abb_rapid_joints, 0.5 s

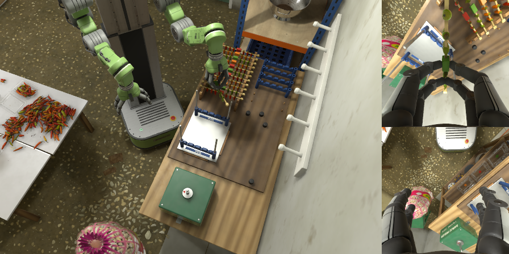R joints -11 -30 92 57 106 164 27, 440 -127 255, 0 0 -100, 0 100 0, 126, tips 18 -74 147, 18 74 147, -18 74 147, -18 -74 147. L joints 9 -13 67 80 112 160 11, 511 258 293, 27 0 -96, 1 100 1, 8, tips 19 12 146, 18 -12 146, -18 -6 143, -18 5 143. Torso joints 804. Base. Camera 1180 -143 1373, -42 17 -89, 38 92 -1
T_ROB_R: MoveAbsJ [-11.1,-30.4,91.7,56.6,105.9,163.7,27.0], vmax, fine, tool0;
T_ROB_R: g_MoveTo 126.1;
T_ROB_R: Set_thumb [18.4,-73.8,146.7];
T_ROB_R: Set_index [18.4,73.6,146.7];
T_ROB_R: Set_middle [-18.4,73.6,146.7];
T_ROB_R: Set_ring [-18.4,-73.7,146.7];
T_ROB_L: MoveAbsJ [9.4,-13.4,66.5,79.6,112.2,159.8,11.1], vmax, fine, tool0;
T_ROB_L: g_MoveTo 8.5;
T_ROB_L: Set_thumb [18.5,12.4,146.1];
T_ROB_L: Set_index [18.4,-12.1,145.8];
T_ROB_L: Set_middle [-18.4,-6.1,143.2];
T_ROB_L: Set_ring [-18.4,5.2,143.2];
Set_torso [803.7];
Set_base [0.0,0.0,0.0];

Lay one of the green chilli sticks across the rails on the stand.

T_ROB_R: MoveAbsJ [-11.1,-30.6,91.9,56.7,105.9,163.7,27.0], vmax, fine, tool0;
T_ROB_L: MoveAbsJ [4.5,11.5,37.4,71.0,138.7,135.6,7.8], vmax, fine, tool0;
T_ROB_L: g_MoveTo 0.0;
T_ROB_L: Set_thumb [18.4,-1.1,140.1];
T_ROB_L: Set_index [18.4,5.9,137.7];
T_ROB_L: Set_middle [-18.4,5.0,138.1];
T_ROB_L: Set_ring [-18.4,-5.2,138.4];
Set_base [0.0,-0.2,0.0];
